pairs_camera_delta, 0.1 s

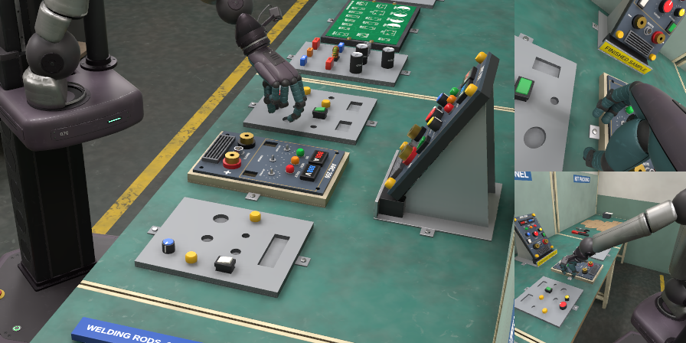R 53 -127 1784, 0 88 48, 78 30 -55, 41, tips 15 19 124, 24 75 126, 6 75 125, -10 40 66, -21 39 59. Base. Camera 870, 0 -86 -51

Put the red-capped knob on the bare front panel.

position x=-4 y=-38 z=+64 rotation rx=+1.1 ry=-14.0 rz=-7.8 grip=-1 thumb thumb_x=+0 thumb_y=+0 thumb_z=+0 index index_x=+0 index_y=+0 index_z=+0 middle middle_x=+0 middle_y=+0 middle_z=+0 ring ring_x=+0 ring_y=+0 ring_z=-1 little little_x=+0 little_y=+0 little_z=+0
